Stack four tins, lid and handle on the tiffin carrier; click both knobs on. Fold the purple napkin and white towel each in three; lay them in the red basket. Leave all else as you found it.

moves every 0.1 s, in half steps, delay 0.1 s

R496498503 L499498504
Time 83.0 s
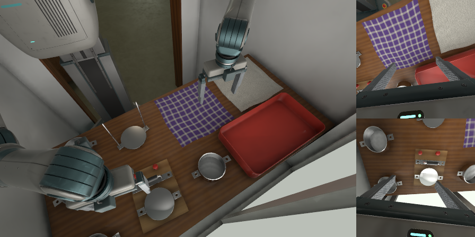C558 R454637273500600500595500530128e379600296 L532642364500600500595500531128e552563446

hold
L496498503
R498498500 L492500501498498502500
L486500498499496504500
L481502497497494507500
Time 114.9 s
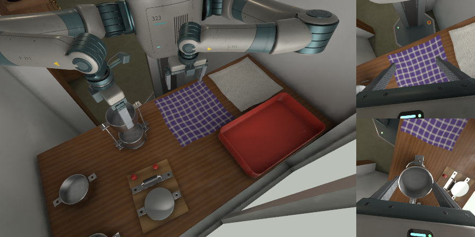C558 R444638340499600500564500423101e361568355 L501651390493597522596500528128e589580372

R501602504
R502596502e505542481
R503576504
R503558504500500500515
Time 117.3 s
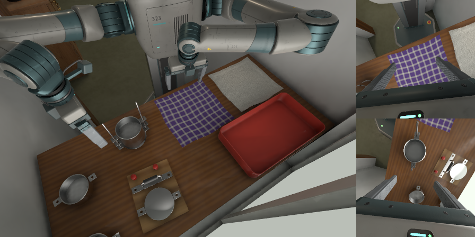C558 R424625316501600501563500422119e353571362 L501650390493597522596500528128e589580372

R413554400e489532498
R418574406e493538493
R426592415
R433604423
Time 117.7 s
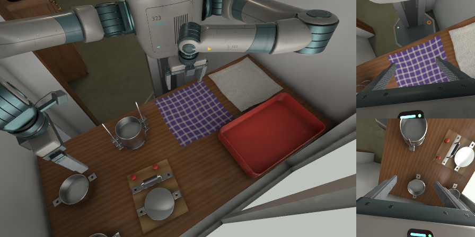C558 R411635301501600501563500422119e352576361 L501651390493597522596500528128e589580372

R438610429
R443610434
R450598441
R460578454498502500500e511526482
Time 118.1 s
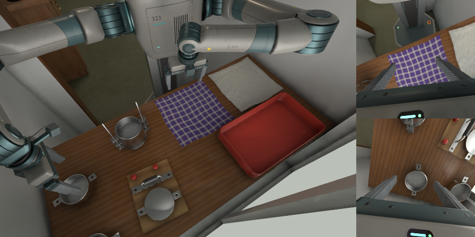C558 R401652290501600501562500422119e352583359 L501650390493597522596500528128e589580372

R475550472
hold
R495508497
hold
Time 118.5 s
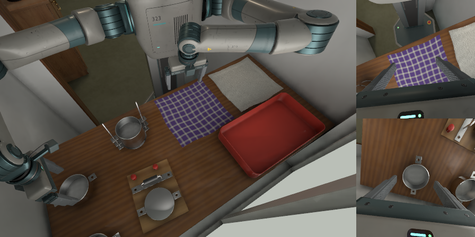C558 R398658286501600501562500421119e352585358 L501651390493597522596500528128e590580372

hold
hold
R502520502498500502500
R502540502
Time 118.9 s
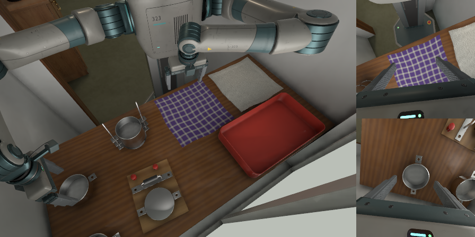C558 R398659286500600500562500421119e352585358 L501650390493597522596500528128e590580372

R502562502
R502570502
R502564502
R500550502
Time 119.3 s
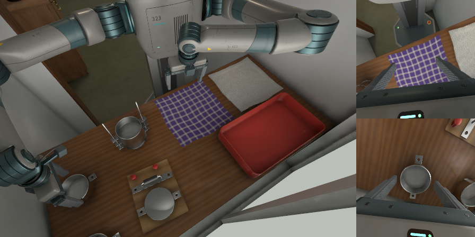C558 R398670285500600500562500421119e353589357 L501651390493597522596500528128e589580372

R500528502
hold
hold
R502498502498500500460
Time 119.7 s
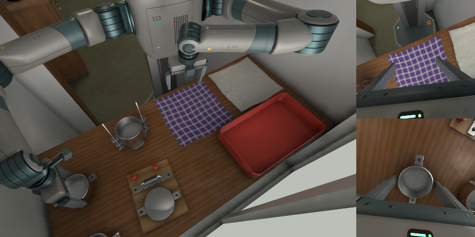C558 R398674285500600500562500421119e353591356 L501650390493597522596500528128e589580372

R502498502498500500460
R503498504500500500460
R500498502500500500490
R500498502500500500490
R500498502500500500490
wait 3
